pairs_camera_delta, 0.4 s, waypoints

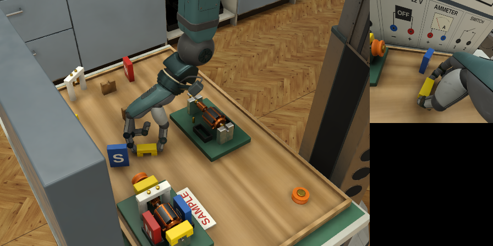R -83 50 872, 3 94 35, -100 5 -4, 24, tips 15 20 124, 16 73 125, 6 44 72. Base. Camera 665, -1 -73 -69

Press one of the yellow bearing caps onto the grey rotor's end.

position x=+26 y=-27 z=-22 rotation rx=+2.0 ry=-4.6 rz=-1.7 grip=-15 thumb thumb_x=+1 thumb_y=+11 thumb_z=-2 index index_x=+1 index_y=-13 index_z=-2 middle middle_x=+0 middle_y=+0 middle_z=-5 | base forward=+0 left=+0 turn_left=+0.0
